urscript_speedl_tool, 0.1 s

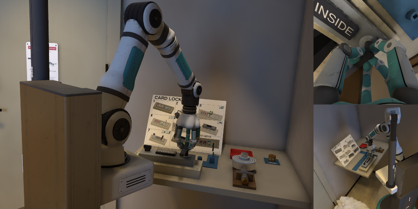R 147 408 1208, -2 100 -2, 87 1 -49, 14, tips 0 -14 145, 24 -7 145, 5 12 145, -8 16 143, -15 -11 142. Base. Camera 528, 1 19 98, 100 -5 0

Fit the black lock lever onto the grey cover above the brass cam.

speedl(in_tool([-0.005, -0.003, 0.035, 0.00, 0.00, 0.00]), a=5)
rq_move(227)
set_thumb([0.000, 0.000, 0.000])
set_index([0.000, 0.000, 0.000])
set_middle([0.000, 0.000, 0.000])
set_ring([-0.010, -0.001, -0.008])
set_little([0.000, 0.000, 0.000])
set_base([0.000, 0.000, 0.00])
